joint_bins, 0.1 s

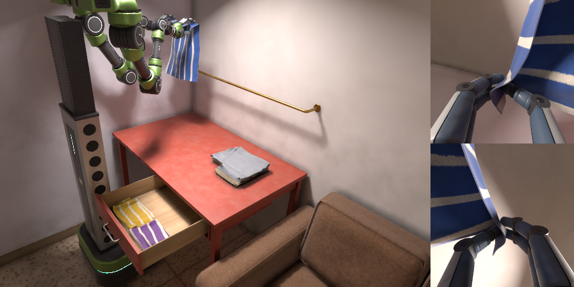R joints -39 32 122 -37 -90 16, 644 36 1534, 94 -2 33, -33 1 95, 0, tips 0 -4 141, 12 5 144, -12 5 145. L joints 8 25 137 8 -94 -3, 648 261 1533, 95 -2 33, 33 0 -95, 0, tips 0 3 141, 12 -5 144, -12 -6 145. Torso joints 793. Base. Camera -534 -1519 1747, 59 65 -47, 76 -65 4

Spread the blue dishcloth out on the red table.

128 128 128 128 128 128 0 128 128 128 128 128 128 128 128 128 128 128 128 128 128 128 0 128 128 128 128 128 128 128 128 128 128 128 128 128
